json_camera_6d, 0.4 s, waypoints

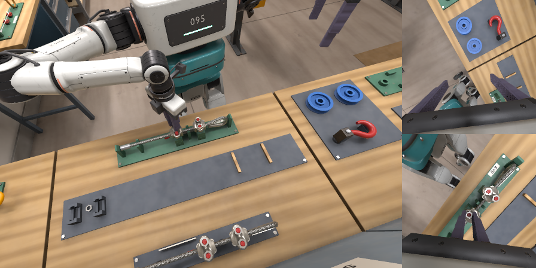R -97 -34 660, 5 48 87, 72 59 -36, 18. L 362 -323 554, 4 48 88, -6 88 -48, 128. Base. Camera 646, -5 -48 -87
{"right": {"position": [-0.097, -0.034, 0.660], "rotation": [0.690, -0.648, 0.322, 0.722, 0.589, -0.363], "gripper": 0.018}, "left": {"position": [0.362, -0.323, 0.554], "rotation": [0.997, 0.034, -0.069, -0.063, 0.876, -0.479], "gripper": 0.128}, "base": [0.000, 0.000, 0.000]}

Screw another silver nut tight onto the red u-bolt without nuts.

{"right": {"position": [-0.097, -0.034, 0.660], "rotation": [0.998, -0.001, -0.059, -0.028, 0.879, -0.477], "gripper": 0.013}, "left": {"position": [0.361, -0.323, 0.554], "rotation": [0.997, 0.034, -0.069, -0.063, 0.876, -0.479], "gripper": 0.128}, "base": [0.000, 0.000, 0.000]}
